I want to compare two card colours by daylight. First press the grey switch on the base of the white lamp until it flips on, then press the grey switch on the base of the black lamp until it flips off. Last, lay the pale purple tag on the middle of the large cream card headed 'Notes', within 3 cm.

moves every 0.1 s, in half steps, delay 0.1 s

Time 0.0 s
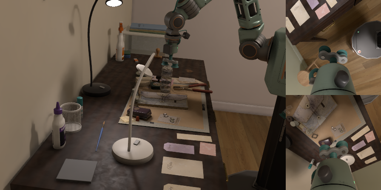C522 R535596578500600500584500446040e596494597 L632611500460591508577529557040e711512484

hold
R501502494501496502500 L500500500
R505506487502490503500
R508512477505482507500
R510516469506474508500
R511518463507470510500
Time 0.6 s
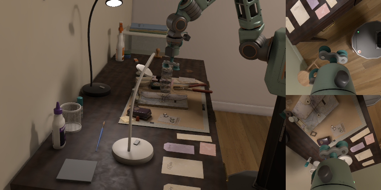C522 R537599573496600503590505457040e598494591 L632611500460591508577529557040e711512484

R512520458507466510500
R511520456508464512500
R511520456508464512500
R509520457506466513500
R505520458506466513500
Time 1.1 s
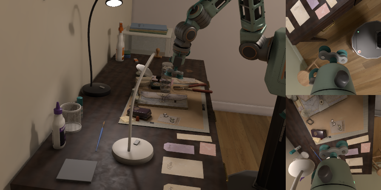C522 R539604561483598507598517489040e602497578 L632611500460591508577529557040e711512484

R502520457505464511500
R501520456507464510500
R499520457508464512500
R498520455506464513500
R496520456506466513500
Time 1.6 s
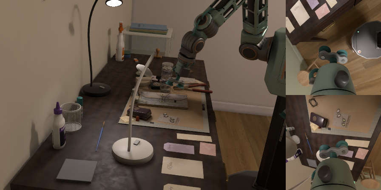C522 R539610550471596506594527523040e605501566 L632611500460591508577529557040e711512484

R494520456506466513500
R493520454507464510500
R494518456507464510500
R491518455506464513500
R491520455506464513500
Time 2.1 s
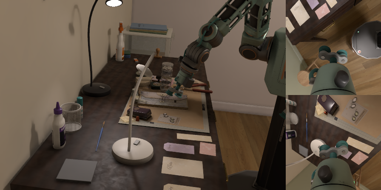C522 R537615537460592501577533554040e608508555 L632611500460591508577529557040e711512484

R491520455505464511500
R489518456505464511500
R487520460505464511500
R484520460505464511500
R483520461504464512500
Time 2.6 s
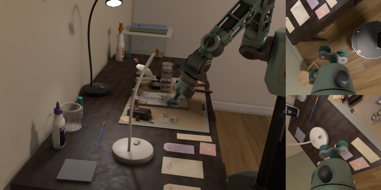C522 R534620526452587491551536578040e607515547 L632611500460591508577529557040e711512484

R482520464502464510500
R482520466504464509500
R478520469502464510500
R475522471501464509500
R472522473501464509500
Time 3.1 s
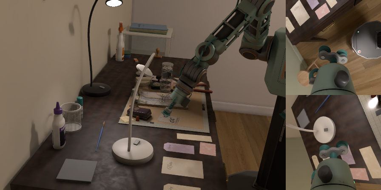C522 R529626517450584478522536591040e604520544 L632611500460591508577529557040e711512484

R470522477501464509500
R468524478498462508500
R467522481498464508500
R469520483500466507500
R471516486499470506500
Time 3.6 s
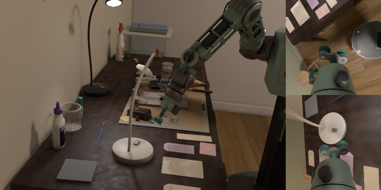C522 R520632511454580463488536593040e593528543 L632611500460591508577529557040e711512484

R476514490498476504500
R482512491499480503500
R485508493499486503500
R492504496499492503500
hold
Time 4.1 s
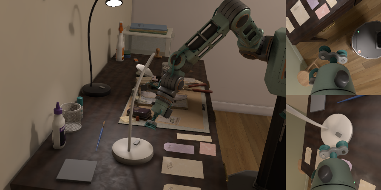C522 R514635508459579454469535588040e584534545 L632611500460591508577529557040e711512484

hold
R499500498
R488508489
R474516479
R465522473
R462528470
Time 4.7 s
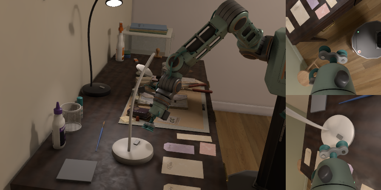C522 R511638505459579454468535588040e581539544 L632611500460591508577529557040e711512484

R470530474
R479528480
R487524485
R492520488
R496522491
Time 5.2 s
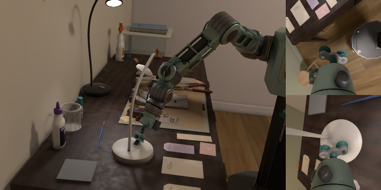C522 R504645499459579454468535588040e577548543 L632611500460591508577529557040e711512484

R495526493
R494528499
R496526501499500498500
R498524501
hold
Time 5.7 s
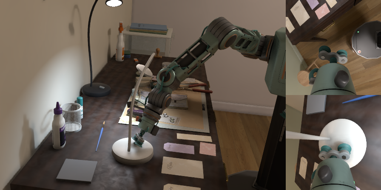C522 R503648498459579454468535588040e575552543 L633611500460591508577529557040e711512484

hold
R506498505
R508478512497502499500e507468507
R510468515493512507500e518458502
R515468519489522515500
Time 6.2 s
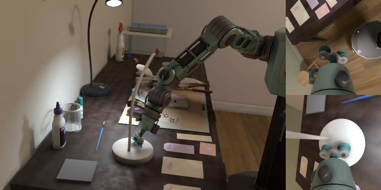C522 R504646499458579454470535588040e577547543 L632612500460591508577528557040e711512484

R527470525486528519500
R536474534488530521500
R542478546490532521500
R547480560493532522500
R548480576494532519500
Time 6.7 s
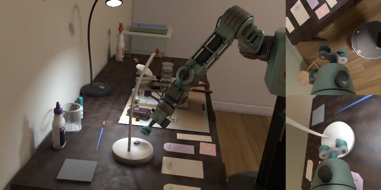C522 R513638509434564461486541590040e592538537 L632611500460591508577529557040e711512484

R544480591494534516500
R532480602496532512500
R518484610497528509500
R500486612498522504500
R487488611499520498500e462480529
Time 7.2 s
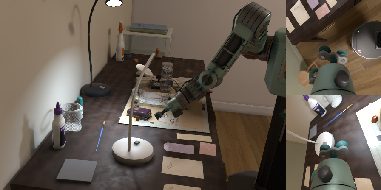C522 R522633535419554478505544589040e599535536 L632611500460591508577529557040e711512484

R473490609498516494500e443472547
R465492607497512492500e432472560
R458494605497510492500e423468575
R453494604498508490500
R446496601498506487500
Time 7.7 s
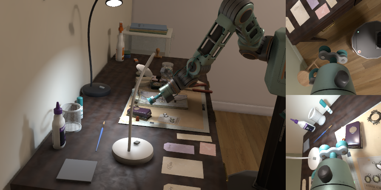C522 R513631564420558487519546587040e580526554 L632611500460591508577529557040e711512484

R442496599498506487500
R441498594498504487500
R438498594498504487500
R436500593497504485500
R435502592497504485500e457510588
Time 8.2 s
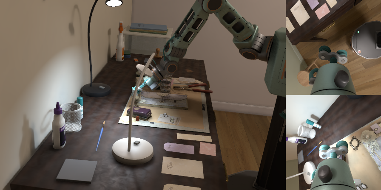C522 R497630590427568489529544585040e564524580 L632611500460591508577529557040e711512484

R433504590497502485500e462516582
R432504588499502484500e464526574
R428506586499504484500e465532568
R428508582498504487500e465540566
R430510578498504487500e468546566
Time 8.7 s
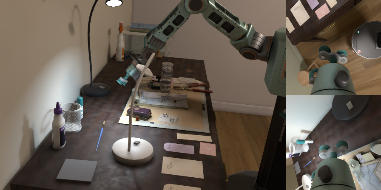C522 R478632614438578490538541583040e554531601 L632611500460591508577529557040e711511484

R433512571498504487500
R441512558499504488500
R449510545499502491500
R460508530498502494500
R472506522499502496500
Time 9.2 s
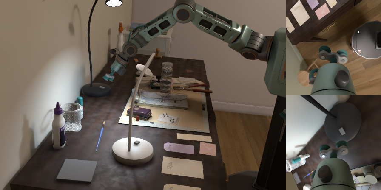C522 R462635630447584490545538581040e547545615 L632611500460591508577529557040e711512484

R486502512
hold
hold
hold
R500500500
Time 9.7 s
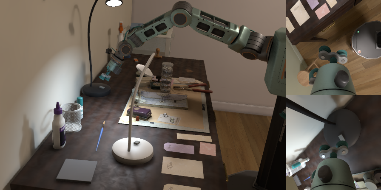C522 R460636632448585490546538581040e547547616 L632611500460591508577529557040e711512484

R490506500
R477512502
R463520503
R455528505
R458532502
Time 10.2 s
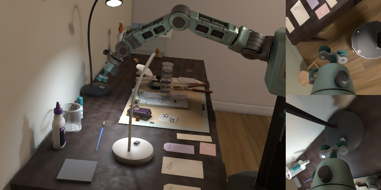C522 R454639632448585490546537581040e544557620 L632611500460591508577529557040e711512484

R468530500
R479526498
R485520496
R488520496
R489524498
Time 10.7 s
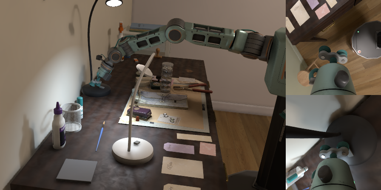C522 R447646632448585490546537581040e543568622 L632611500460591508577529557040e711512484

R490524500
R491524501
R493522500
R496518501
hold
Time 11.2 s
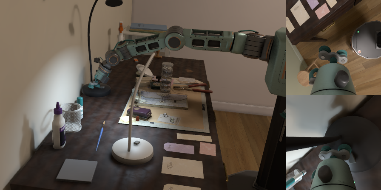C522 R444649632448585491546537581040e543577624 L633611500460591508577529557040e711512484

hold
R506496498
R518476497496502501500
R535454488490510500500
R555440474485518496500
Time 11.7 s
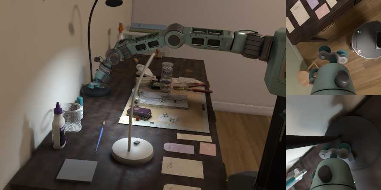C522 R447647632449586490547538580040e543565621 L632611500460591508577529557040e711512484

R574442459481520494500
R586456445481520494500
R589472438483520493500
R589480436484520491500e534414462 L500500500
R590484433484518491500e536426468
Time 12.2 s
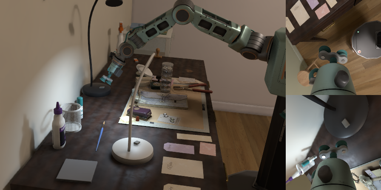C522 R467635618451586485562546563040e551537610 L632611500460591508577529557040e711511484

R590488430485516493500e535436466
R589492428487516492500e535444466
R587494425487516492500e534452454 L500500500
R584496425486514490500e533460453
R583496423487514492500
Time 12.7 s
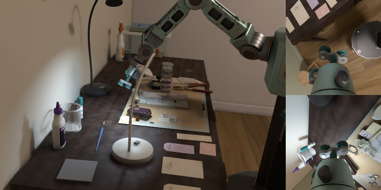C522 R491633599454587481574549546040e560522599 L632611500460591508577529557040e711511484

R582496421487516492500
R579498421487516492500
R578498419489514491500
R574498417489514491500
R572498414488514489500
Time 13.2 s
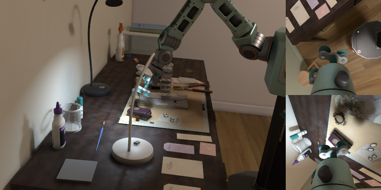C522 R510632580456587478582549531040e567516590 L632611500460591508577529557040e711511484

R571500412489516488500
R567500410491516487500
R563498408489516488500
R560500405489516488500
R556502405491516487500
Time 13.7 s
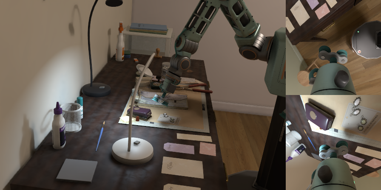C522 R529632556462589475590542513040e578512575 L632611500460591508577529557040e711511484

R553506400491516487500
R548510401491516487500
R543516404491516484500
R536520412491516484500
R528524427491514487500
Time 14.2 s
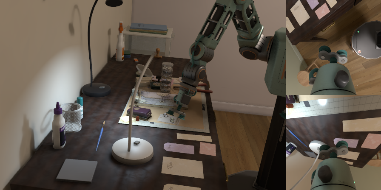C522 R543635527469591473595530494040e587516558 L633611500460591508577529557040e711511484

R521526442493512490500
R514524456494508492500
R508520470495506493500
R503510486
hold
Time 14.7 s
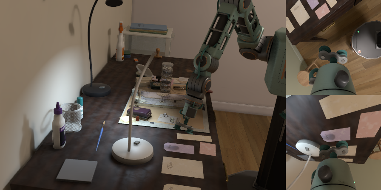C522 R547641514474592471596522484040e586522553 L632611500460591508577529557040e711511484

hold
hold
R500500500
R499512498503500498500
R497530495508500494500
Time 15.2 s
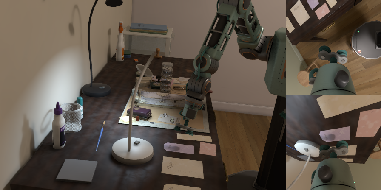C522 R547641514474592471596522484040e586522553 L632611500460591508577529557040e711511484

R493546490510500490500
R490554490512500489500
R492548491509500492500
R493536493
R494526495500500500460
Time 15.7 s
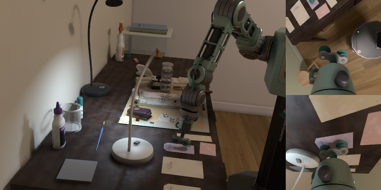C522 R545653512482596479598516486040e582532548 L632611500460591508577529557040e711511484

R493522493500500500500
R495518493
hold
hold
hold
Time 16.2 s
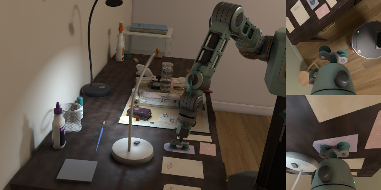C522 R544657510482596479598515486000e580537546 L632611500460591508577529557040e711511484

hold
hold
R499480496
R500460486
R500448461
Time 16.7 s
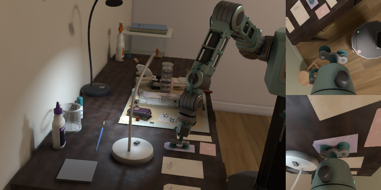C522 R544653509482596479598515486000e581534547 L632611500460591508577529557040e711512484

R502450436500500500500
R502464416
R502484408
R499502418500500500500
R499512432
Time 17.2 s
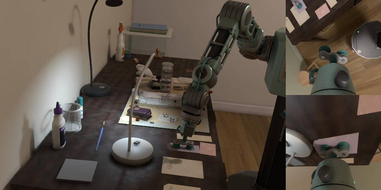C522 R544646488482596480598515486000e586537541 L632611500460591508577529557040e711511484

R500516451500500500500
R502516467
R501512484
hold
hold
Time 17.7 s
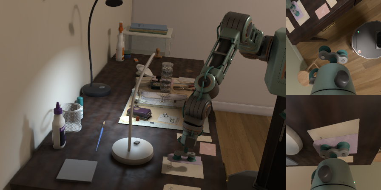C522 R544650481483596480598515486000e587544537 L632611500460591508577529557040e711511484

R500498500
R500500500
R500512500
R500526500
R500528500
